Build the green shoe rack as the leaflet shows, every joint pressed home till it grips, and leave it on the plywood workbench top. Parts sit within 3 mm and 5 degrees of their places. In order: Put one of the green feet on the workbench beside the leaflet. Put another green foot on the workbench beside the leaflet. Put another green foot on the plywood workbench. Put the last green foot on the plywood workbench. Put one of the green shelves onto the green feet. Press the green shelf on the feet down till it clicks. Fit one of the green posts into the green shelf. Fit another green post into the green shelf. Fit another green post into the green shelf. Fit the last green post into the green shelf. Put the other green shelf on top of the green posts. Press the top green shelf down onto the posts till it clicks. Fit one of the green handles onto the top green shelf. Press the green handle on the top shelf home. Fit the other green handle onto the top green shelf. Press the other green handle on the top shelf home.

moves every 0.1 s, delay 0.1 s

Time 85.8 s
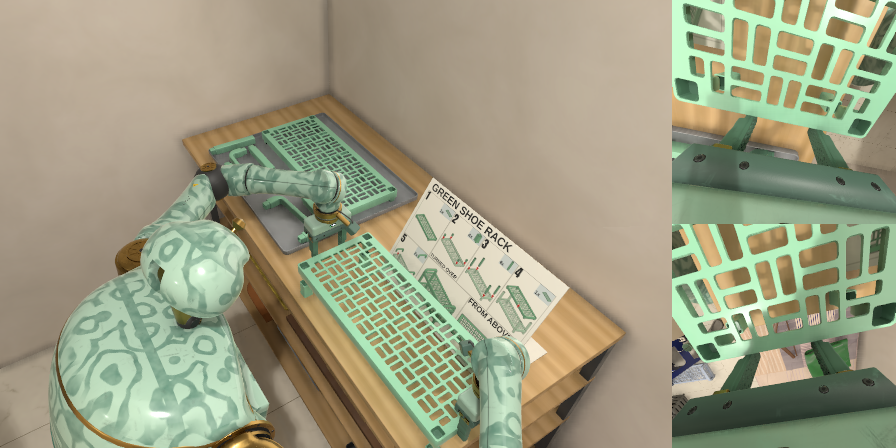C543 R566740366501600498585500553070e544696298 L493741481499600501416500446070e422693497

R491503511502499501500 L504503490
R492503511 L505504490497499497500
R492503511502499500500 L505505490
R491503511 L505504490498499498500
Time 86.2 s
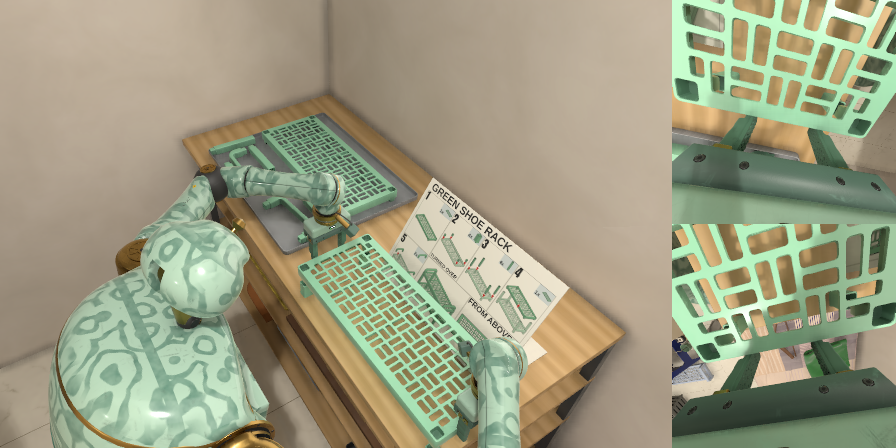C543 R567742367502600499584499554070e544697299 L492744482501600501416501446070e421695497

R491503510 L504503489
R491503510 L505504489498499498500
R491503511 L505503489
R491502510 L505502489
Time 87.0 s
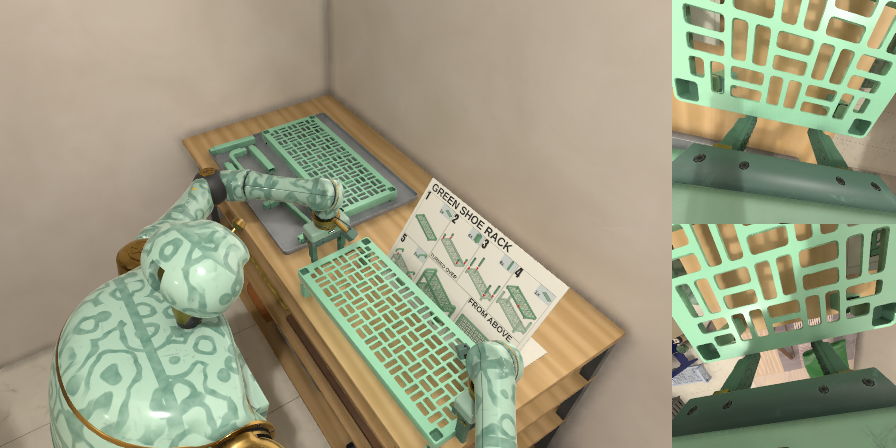C543 R567745367504600498584498554070e544699299 L492748482501600502416502446070e420697497

R489499510 L504498489
L504498489
R490500510 L504499489
R490501509 L505500488
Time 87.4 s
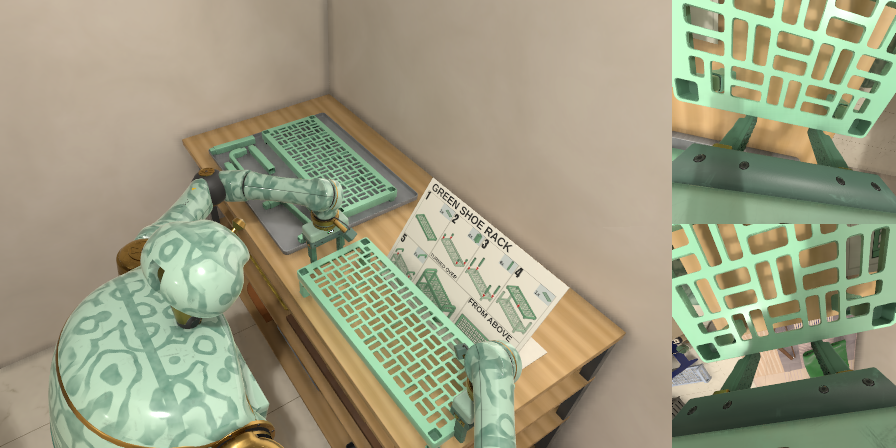C543 R566745368504600499584498554070e544699299 L492748483502600502416502446070e419697497

R491501509 L505500488
R492500509 L506499487
R492500509 L506499487
R492500508
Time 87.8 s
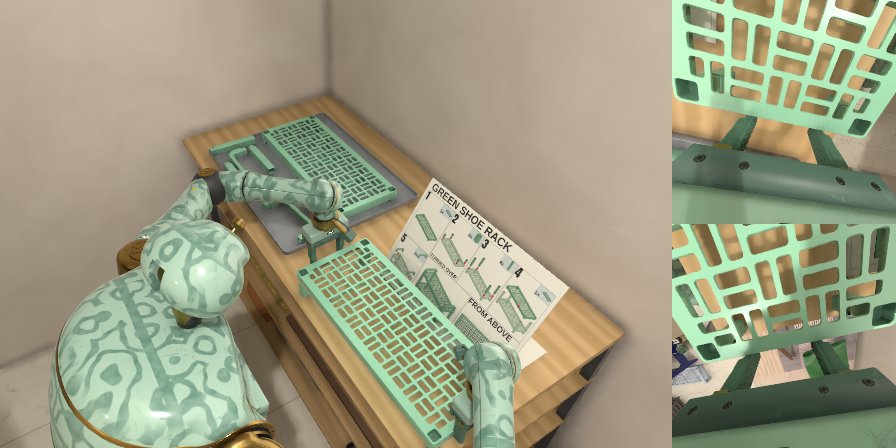C543 R566746368504600498584498554070e544699299 L492749483502600502416502446070e419698497

R492499508 L506498487
R492498508 L506498486
R492498507
R492499508 L506498487
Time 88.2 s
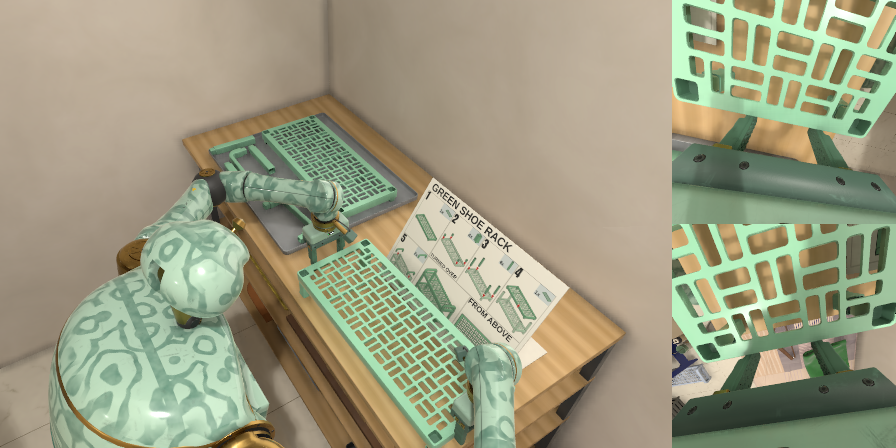C543 R566746367504600498584498554070e544699298 L492749482501600502416502446070e420698497

R492500508 L506499487
hold
R491500509 L506500488
R491501509 L506500488
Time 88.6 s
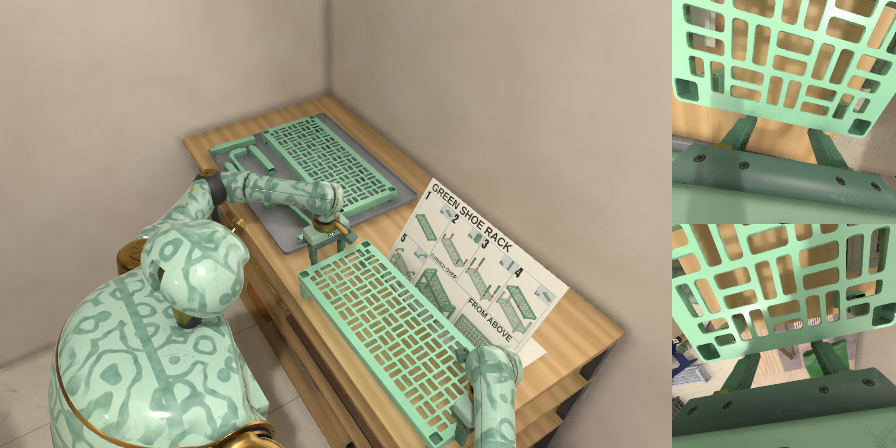C543 R566746366504600498584498554070e544699298 L492749481502600502416502446070e420698497

R491501510 L505500489
R491499511
R491499511 L505498490
R491499511 L505498490
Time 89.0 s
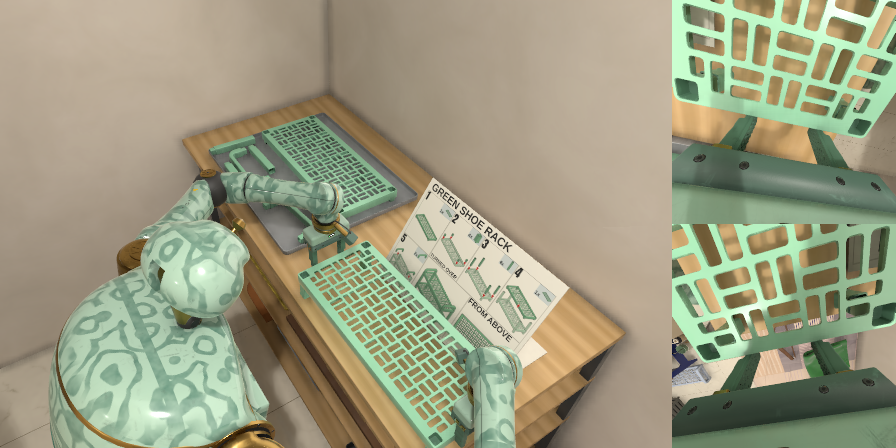C543 R566747366504600498584498554070e544700298 L492750482501600502416502446070e420698497

R491500511 L505499490
R491500511
R491502510 L505500489
R491504510 L505501488498499499500
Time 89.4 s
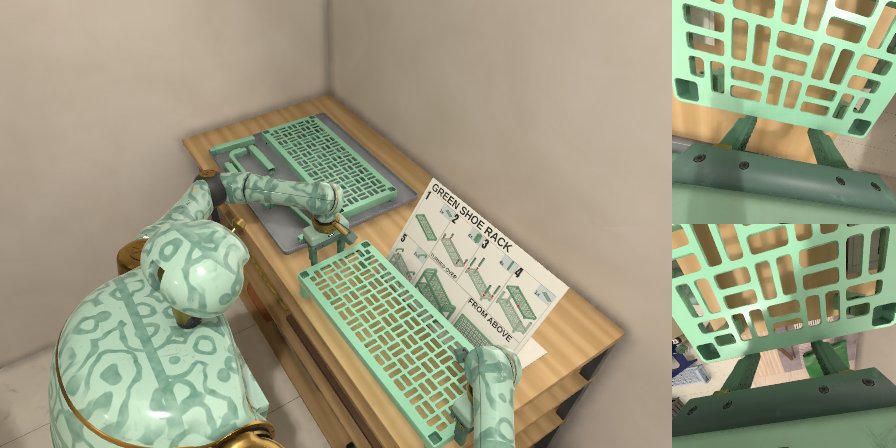C543 R566747367504600498584498554070e544700298 L492750482502600502416502446070e420699497

R491504510502500503500 L506500488498499500500
R491504510 L506499488
R492504510503499503500 L506499488497499500500
R491502510503499503500
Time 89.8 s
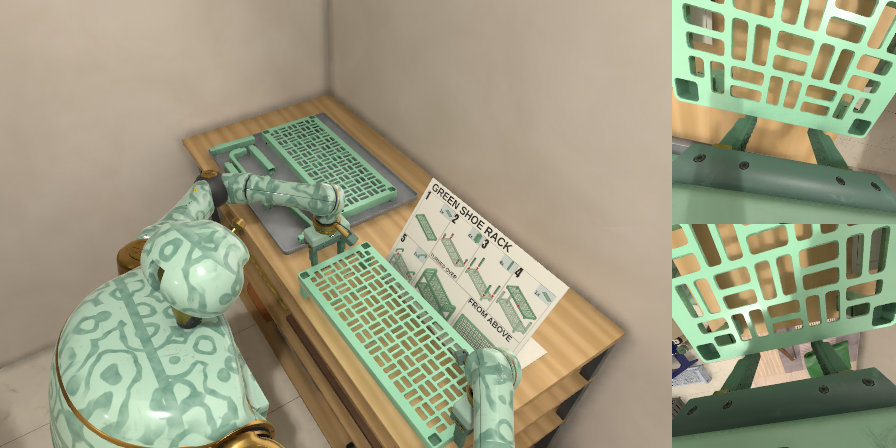C543 R566750367503600498584499553070e544701299 L492751482500600502416501446070e421699497

R491500510
hold
hold
R496499504 L501498495
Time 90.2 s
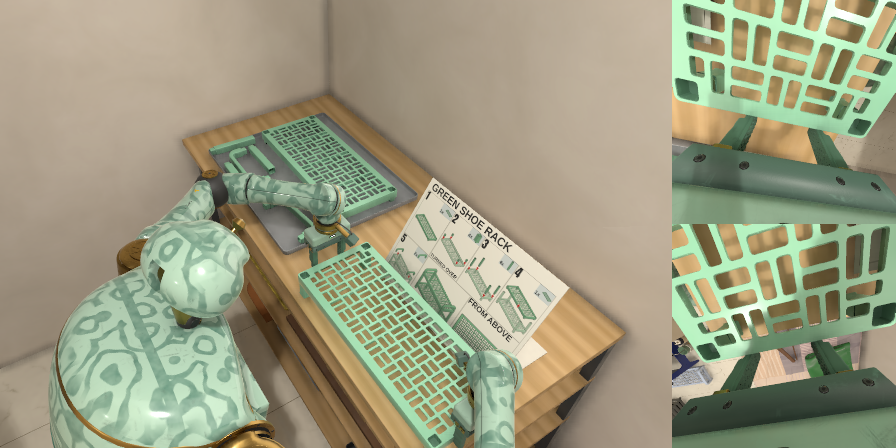C543 R566751367501600499584499554070e544702299 L492751482499600502416500446070e421699496

R499498498 L498497500
R501495495 L497495503
R503492494 L496491505
R502486497 L497486503
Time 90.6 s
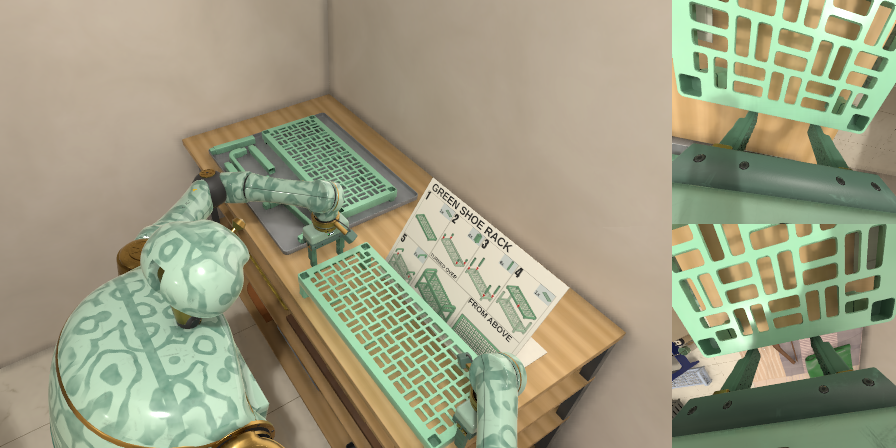C543 R567749366500600501584500554070e543701297 L491750483500600500416500446070e420698497

R500481498 L498481500
R495480499 L497480496
R489483499500500500460 L495483489500500500460
R478489500500500501460 L492489479499500500460
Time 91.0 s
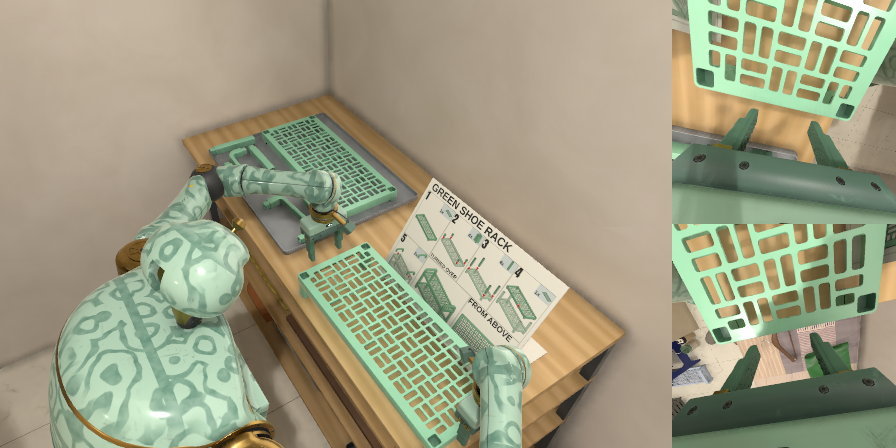C543 R566742365500600501584499554065e544698296 L490742482501600499416500445070e419695497

R468494500500500501460 L488496470499499500460
R461498501500500501470 L486499464499499500469
R460499501 L485501463499500499500
R466501501e499503497 L488503468
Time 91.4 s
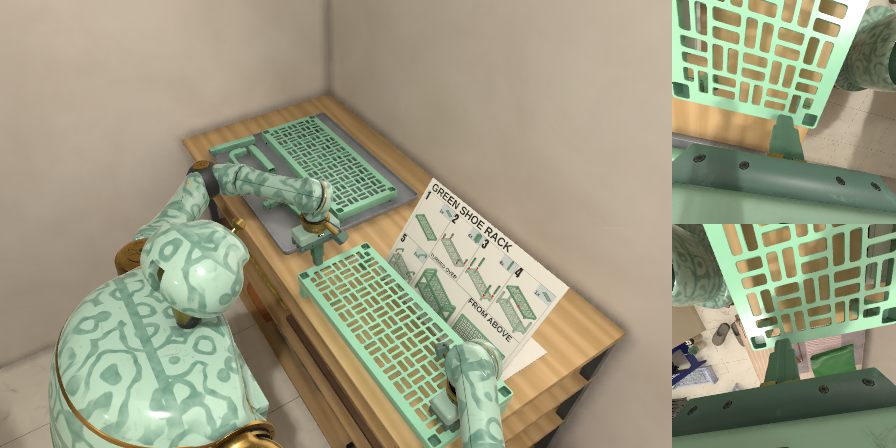C543 R552740366500600501584500554000e543695294 L485740469501600499417500445000e417692498

R473504501501500501500 L490505475499500500500
R484507501 L495507484
R493509500 L498509493
R498508500 L499508499
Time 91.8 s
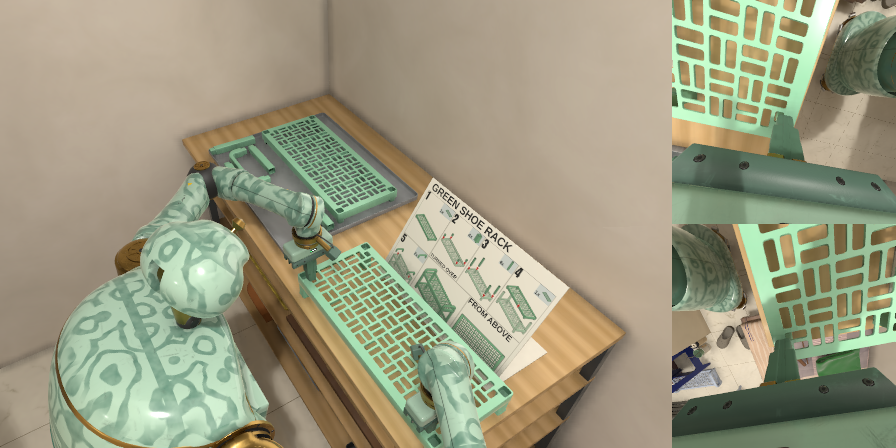C543 R543742366499600502584500554000e543697293 L482743460502600498417500445000e418693498

R499507500 L499506500
R500504500 L500504500
R500502500
L500501499
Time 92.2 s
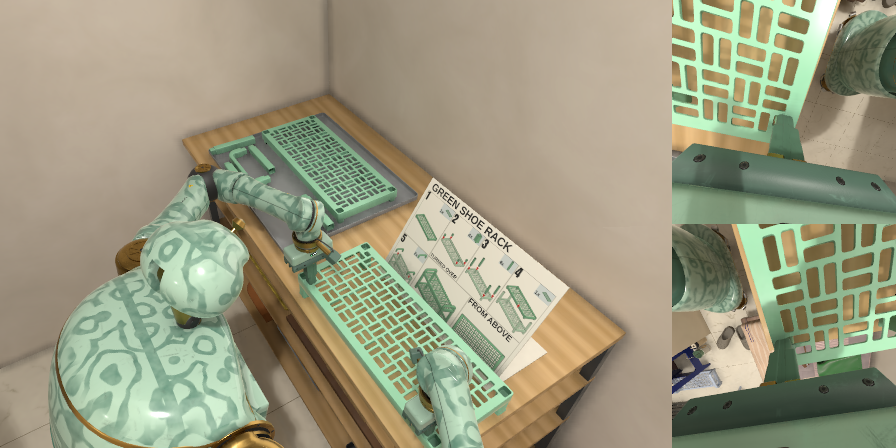C543 R543745366499600502584500554000e542699293 L482746460502600498417500445000e417695498

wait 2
R500502500 L500502500
R500505500 L500504499
R499508500 L500507499
R499510500 L500510499
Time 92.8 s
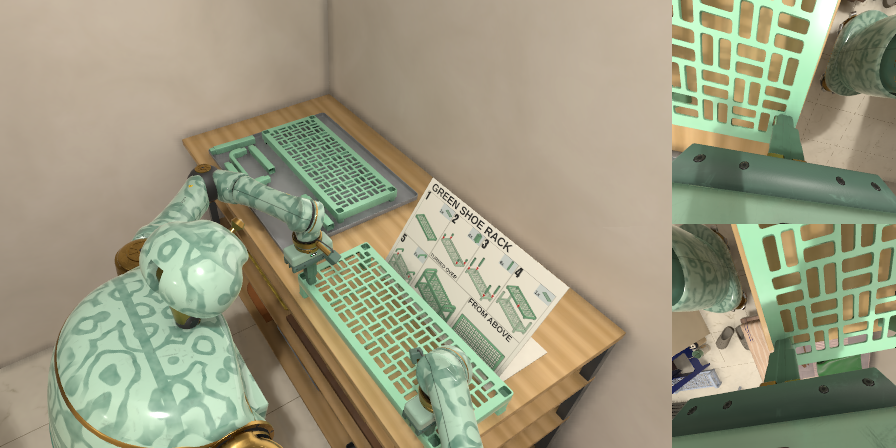C543 R543745366499600502584500554000e542699293 L482746460502600498417500445000e418695497

R499512500 L500512499
R500513500 L500513500
R500514500 L500514500
hold
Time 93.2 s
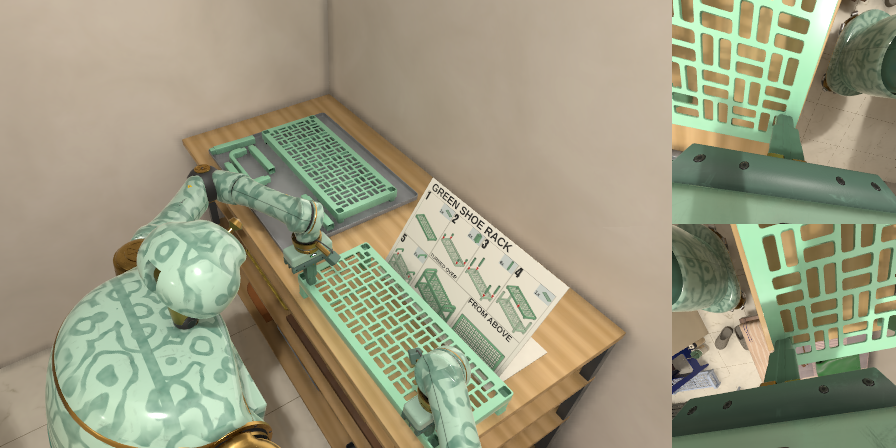C543 R542745366500600502584499554000e542699293 L482746460502600499417501445000e418695497

hold
hold
R500504500 L500504500
R501495501 L501494500
R504489503 L504488502
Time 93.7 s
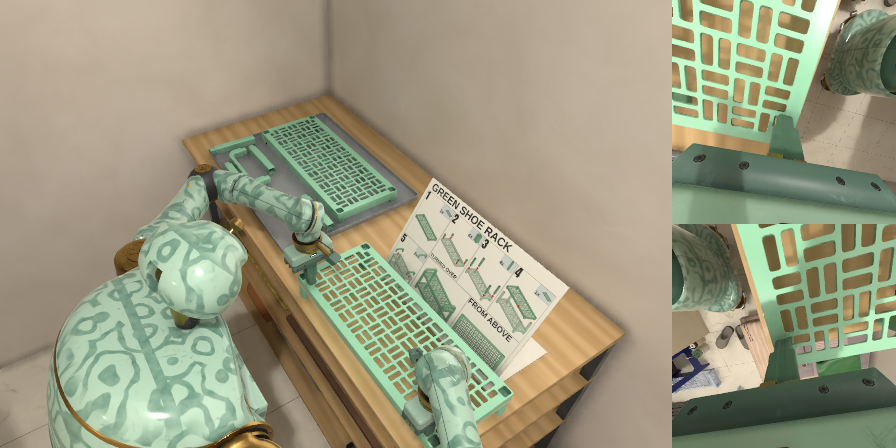C543 R543745366499600501584500554000e542699293 L482746460501600498417500445000e418695497

R507485505 L507485505
R517489511500500500500 L517490511
R528496518 L528496518
R534501523 L534500522500500501500
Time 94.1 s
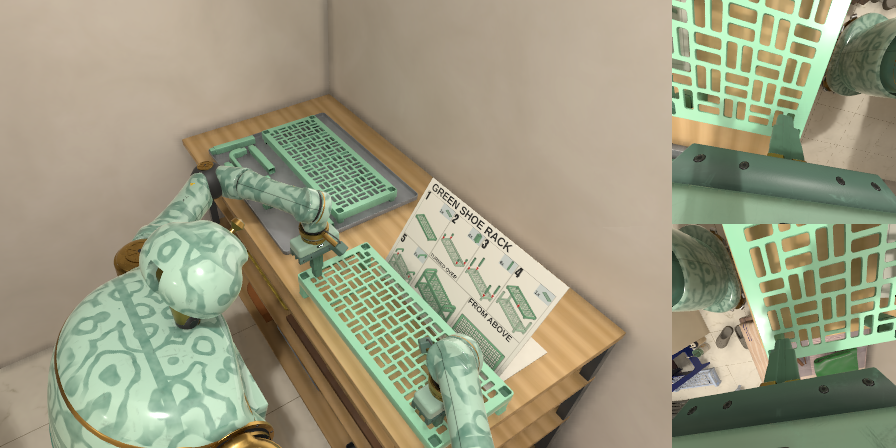C543 R548740370498600502584500554000e544696296 L488741464502600498417500445000e420692497

R536501523500501499500 L535500523
R536500523499501499500 L536500523
R537501524 L536501524
R537502524 L536501524501501500500
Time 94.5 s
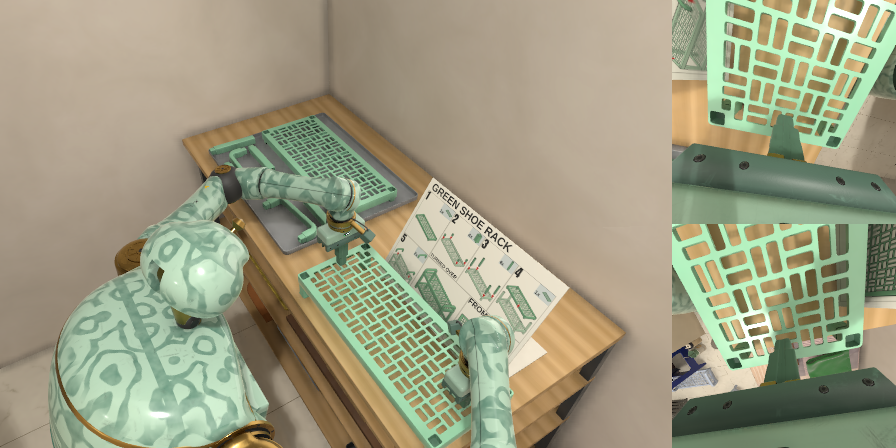C543 R564741380498600500584502554000e546697308 L503741473500600497417498445000e431693494

R536502523 L536501524
R533502521 L533502521
R527503518 L527504518
R517506511 L517507511
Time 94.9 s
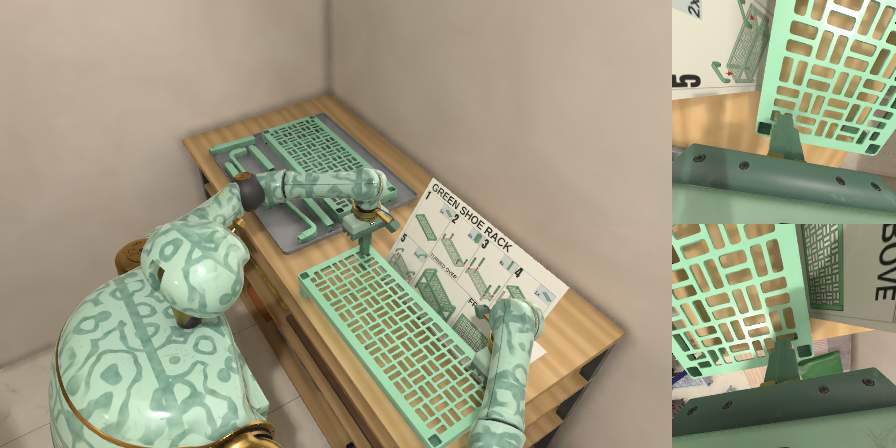C543 R578742389498600500584502553000e547698323 L518743483499600497416498446000e444694488

R508509505 L507509505
R502509501 L502508502
R500507501500500499500 L501507500
R500506500 L500505499
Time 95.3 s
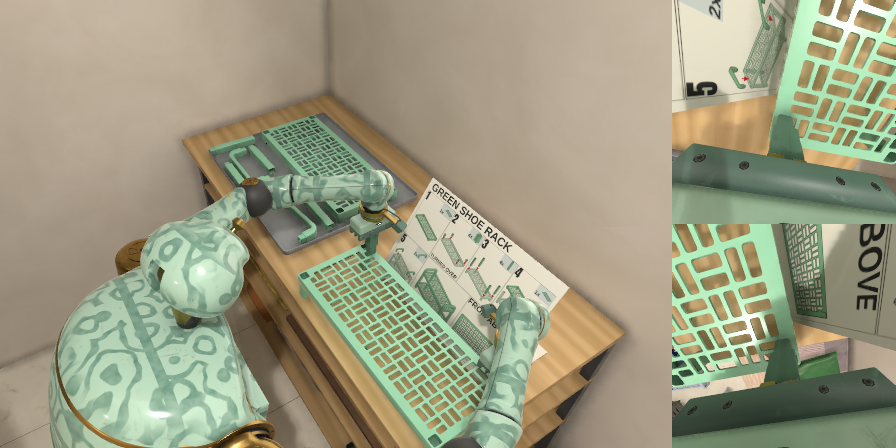C543 R582745391499600500585501553000e546699329 L521746485500600498416499446000e448696485

L500504499
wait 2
R500508500 L500506500
R500511500 L500508500
R499513500 L500511500
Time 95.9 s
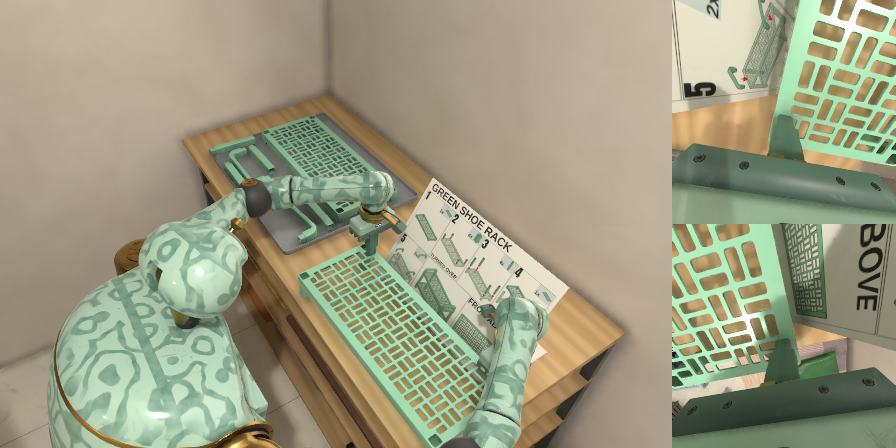C543 R582745391500600500584500554000e546700329 L521746485500600499416500446000e448696485

R499515500 L500514499
R500517500 L500516499
L500517500
R500518500 L500518500
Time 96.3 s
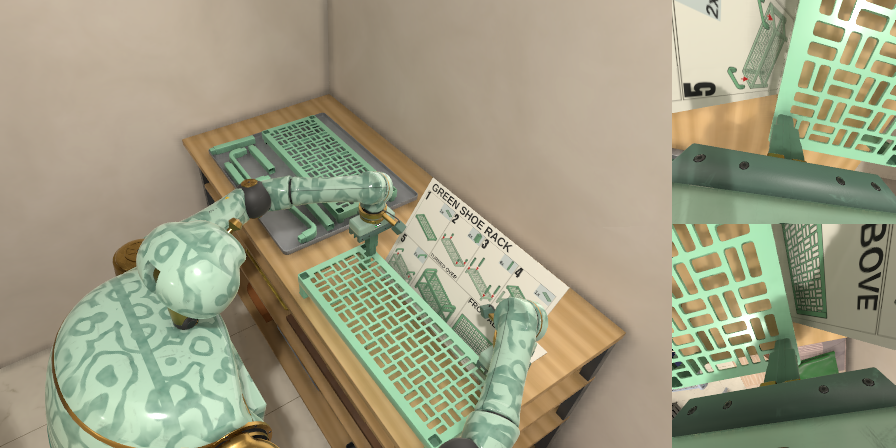C543 R582745391500600501584500554000e546700329 L521746485501600499416501446000e448697484

hold
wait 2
R500508500 L500508500
R500497500 L500497500
R500488500 L500487500499500501500
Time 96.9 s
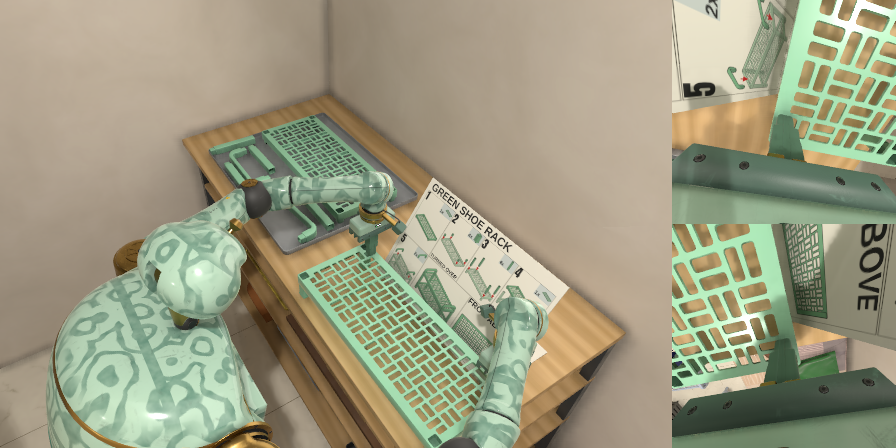C543 R581745391499600500584501553000e546700329 L521746485500600499416499446000e448697485

R499478499500501500500 L499479500
R494473496500505500500 L492477502
R490474493500510500500 L484483508
R483476487500518500500 L472492516
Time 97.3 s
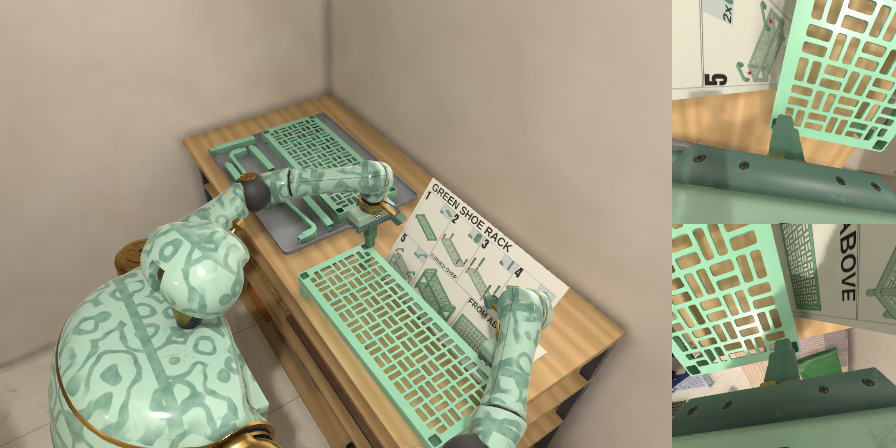C543 R580736390499600500587501549000e547695328 L519738486500600498416499446000e447692486

R475476482499525500540 L461499521499500500540
R470477478499530500540 L454503525
R468477477499532501532 L451506527
R469478476499533501500 L451507527500500501500
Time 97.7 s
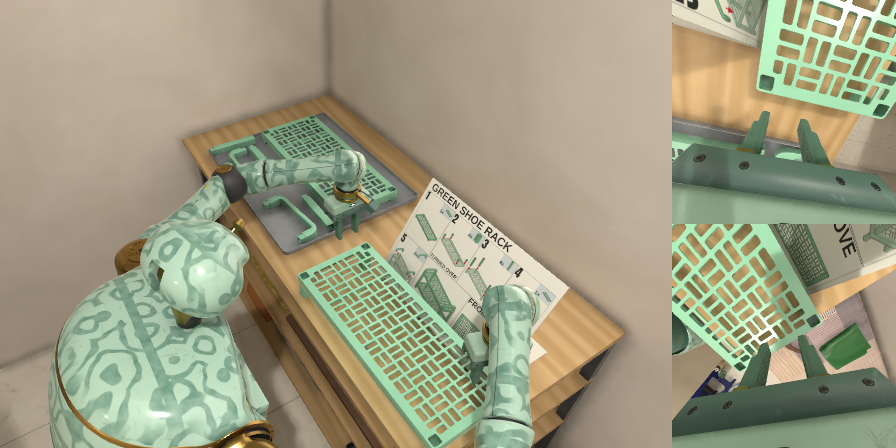C543 R570726383500600500599500513042e548686317 L502738496500600498416499446040e432692493

R468478477499533501500 L451506527
R468477477499533501500 L450506527
R469477477499532501500 L450507527
R470479477499530501500 L451506527
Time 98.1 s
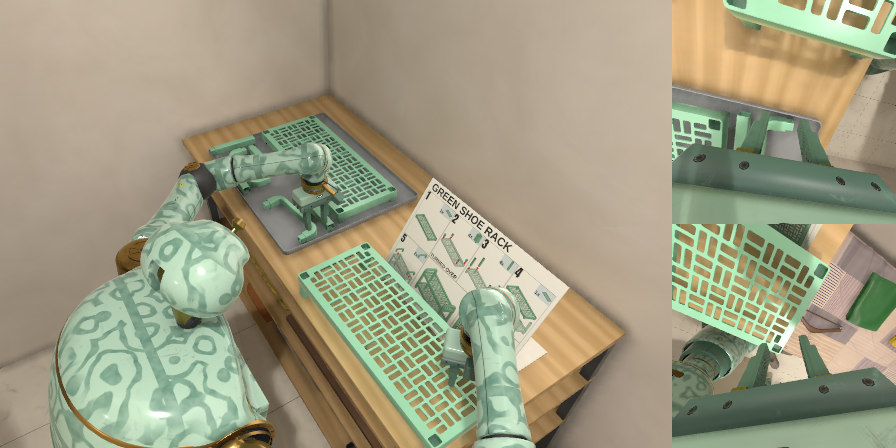C543 R557716373500600500594500465042e545676304 L481741508500600498416499445040e412694498

R473481479499528501500 L451506527
R480485485500521501500 L451506527
R487490491500514500500 L451506526500499501500
R493496495499507501500 L454505525
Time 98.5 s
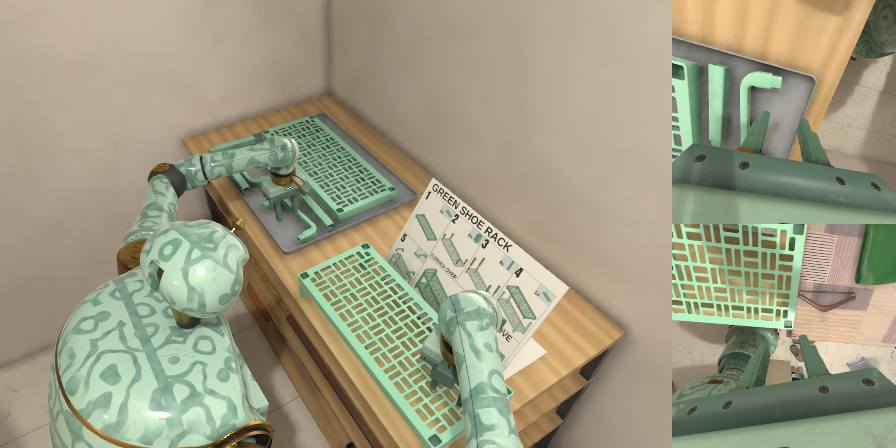C543 R547709366500600500576500435042e541667295 L460743520500600498416499445040e393694498

L459504523
L469504517
R500500500500500500500 L480503511
L491501505
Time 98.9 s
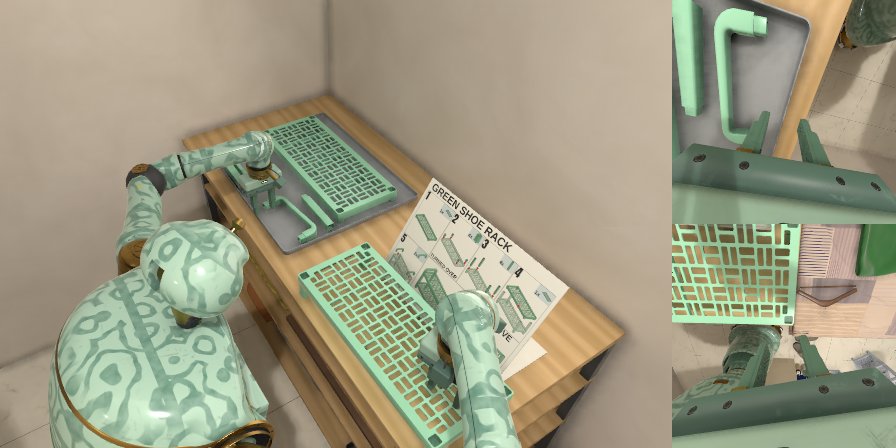C543 R546708365499600499573500432042e540666294 L445745528499600498417498445040e381693496

L497500501
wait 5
L501500499
hold
hold
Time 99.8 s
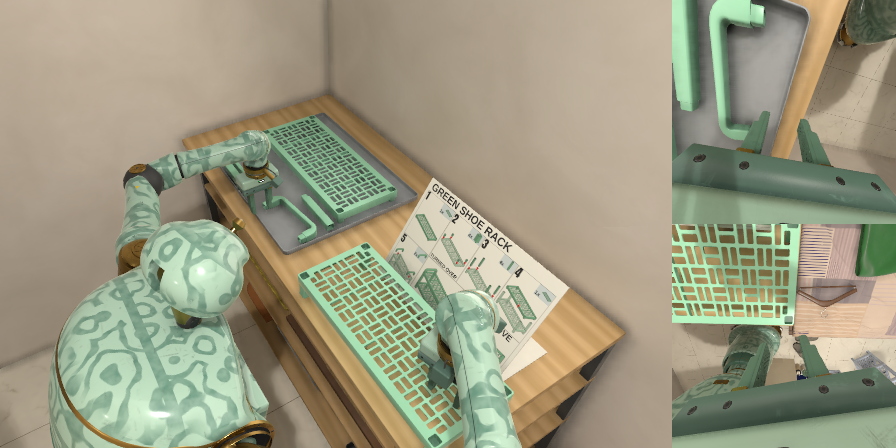C543 R546708365499600499573500432042e540666294 L444745529499600498417498445040e380693495

hold
L500501500
R500501500e500501500 Le501497500
Re500499500 Le501493499
Re499496499 Le501491499
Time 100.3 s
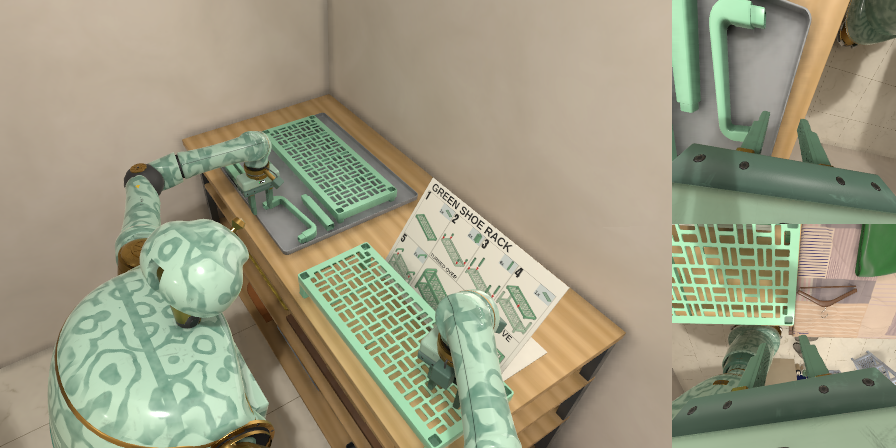C543 R546709365499600499573500432042e540666294 L444746529499600498417498445040e380693495

R499500499e498493499 Le501490498
Re498493499 L499501500e501489498
Re497491499 Le502486498
Re497491499 Le503486498
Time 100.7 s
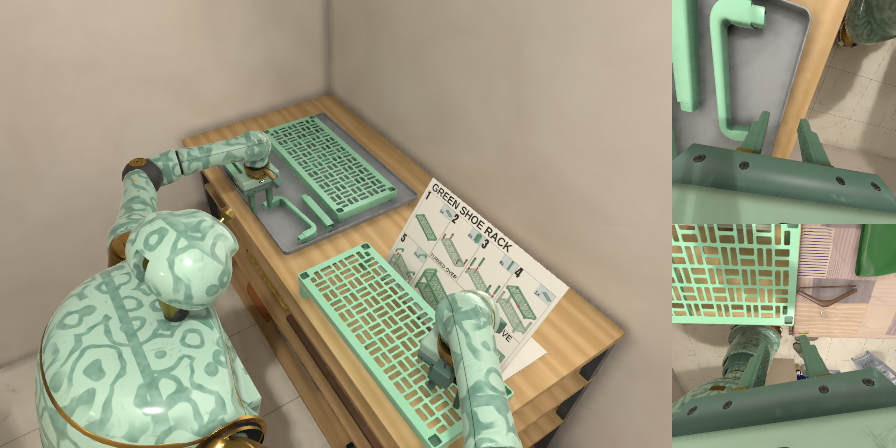C543 R546709365499600499573500432042e539664294 L444746529499600498417498445040e381688495

Re497489499 L500499500e503486497
Re497490499 Le503487497
R499499499e497491499 Le503487498
Re497491499 Le502489498
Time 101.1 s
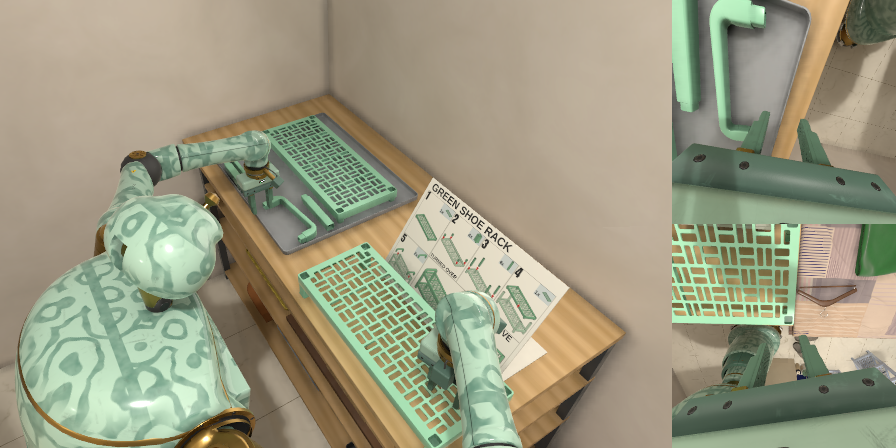C543 R546709365499600499573500432042e538659294 L444746529499600498417498445040e382682493

Re498492500 L499498500e502491498
R499499500e498494500 Le502493498
R499498500e499497501
Re499497499
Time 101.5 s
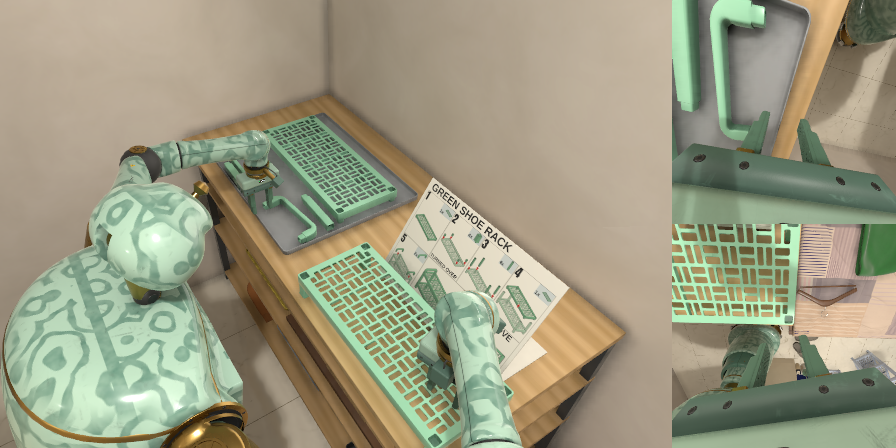C543 R546708365499600499573500432042e537656294 L444746529499600498417498445040e383678493

hold
hold
hold
hold
B501503500
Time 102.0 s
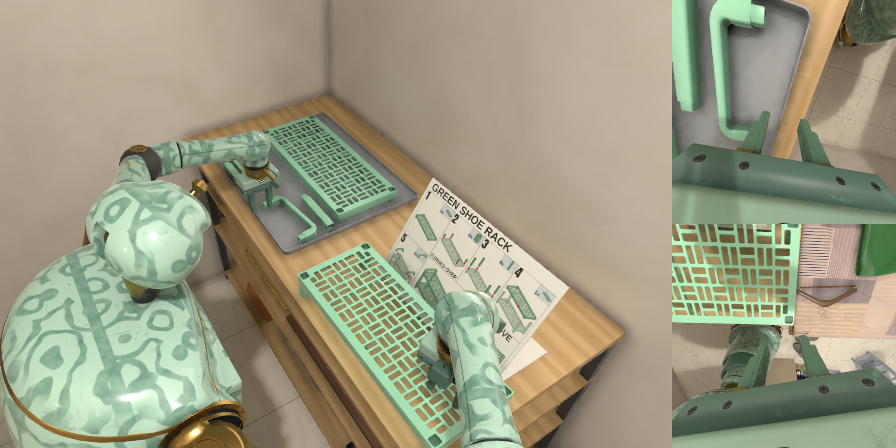C543 R546708365499600499573500432042e537655293 L444746529499600498417498445040e383678492

B505510500
B509519500
B512528500
B515536500
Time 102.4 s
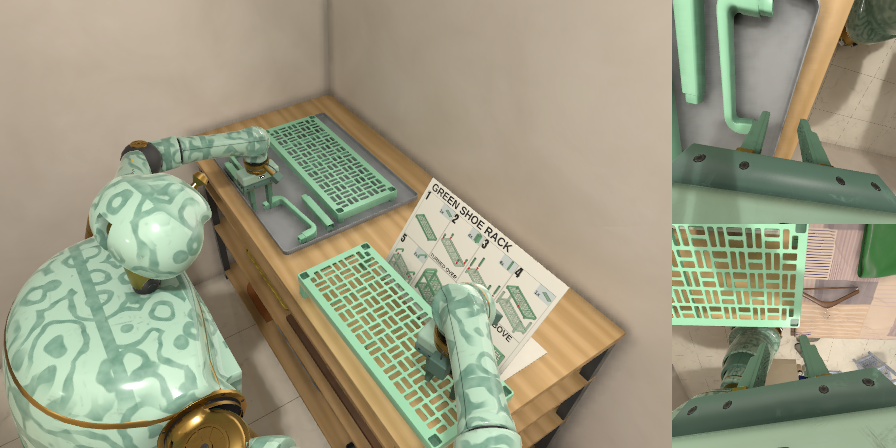C543 R545708371499600499573500432042e536655298 L443745535499600498417498445040e382677497

B518543500
B521548500
R500500501 B523553500
B525556500
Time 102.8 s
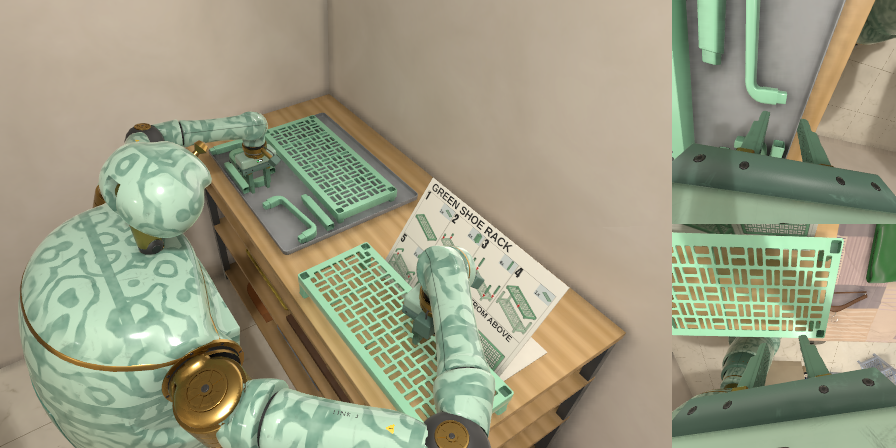C543 R541708392499600499573500432042e533655317 L439745556499600498417498445040e379677516

B525558499
B525559500
B525557500
B524554500
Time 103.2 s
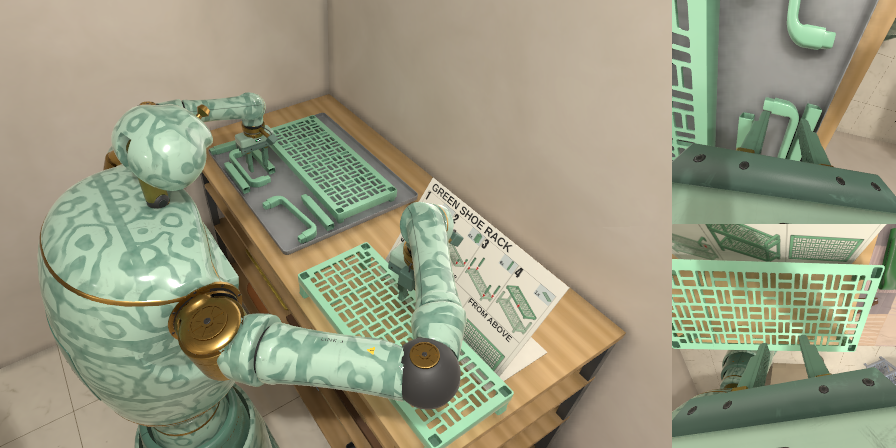C543 R537708418499600499573500432042e528655344 L435745583499600498417498445040e375677542

B522551500
B520546500
B517539500
B513531500
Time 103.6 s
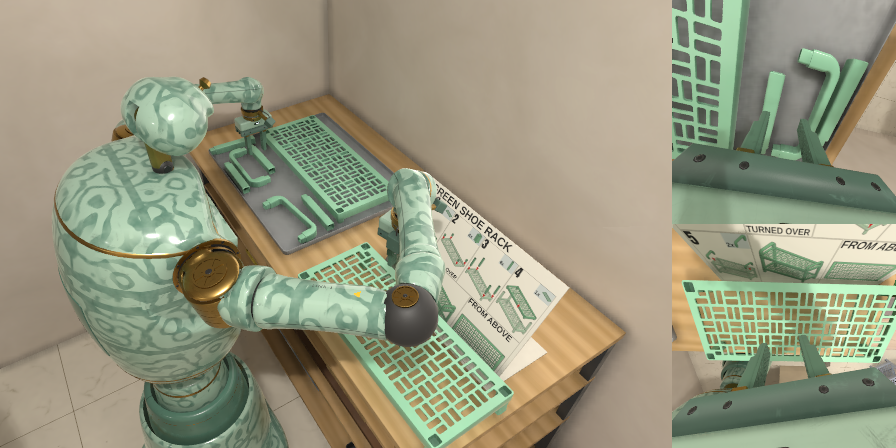C543 R533708441499600499573500432042e524655367 L431746605499600498417498445040e371677566

B510523500
B506514500
hold
hold
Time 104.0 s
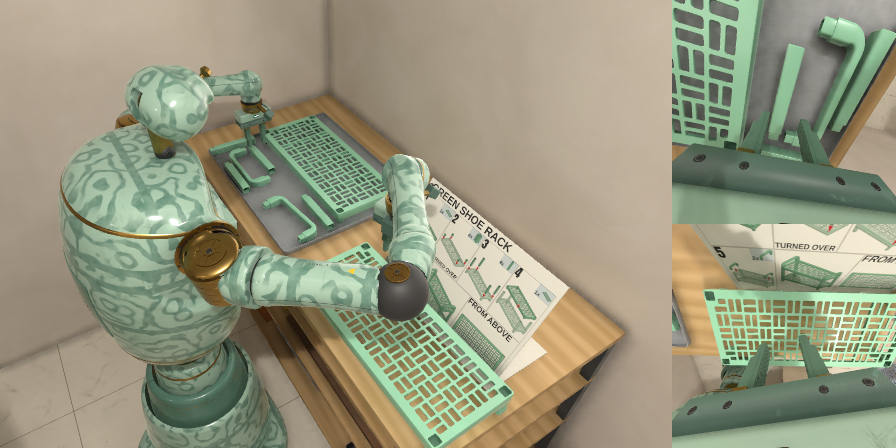C543 R532708450499600499573500432042e523655378 L430746615499600498417498445040e369677577

L500500498
L502510499501500499500
L503518498
L503513497501500499500
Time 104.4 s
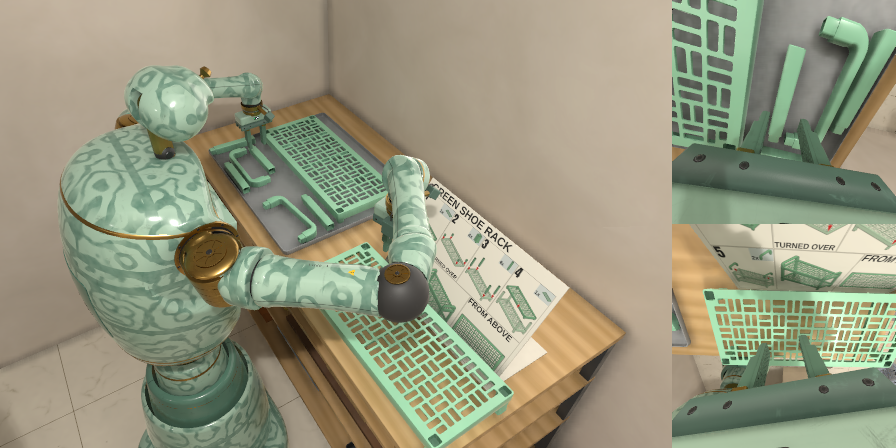C543 R532708450499600499573500432042e522655378 L430749614500600499417499445040e369678577

hold
hold
hold
hold
hold
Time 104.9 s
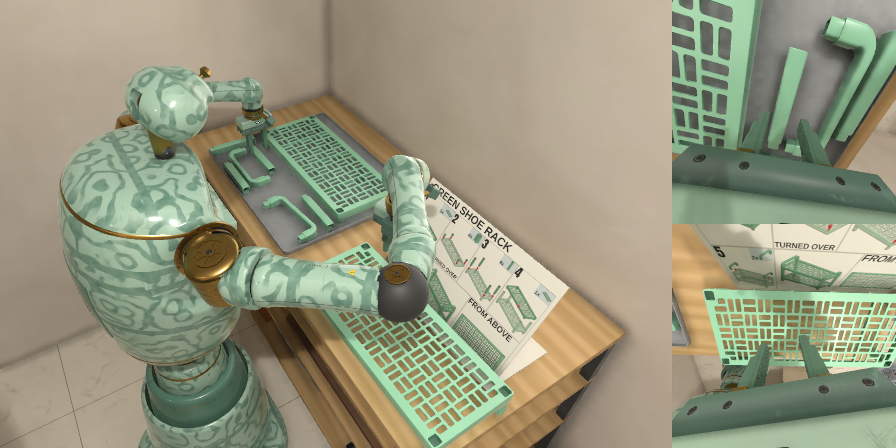C543 R532708450499600499573500432042e522655378 L431751613500600499417500445040e369679577

hold
hold
hold
L499499501
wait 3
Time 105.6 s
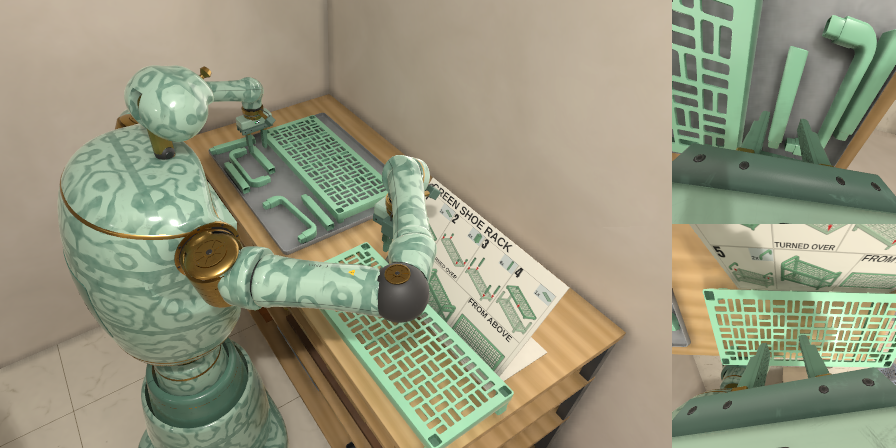C543 R532708450499600499573500432042e522655378 L431751613500600499417500445040e369679577

L500502500
L500505501500501500500
L500509501
L500512502
L500513501
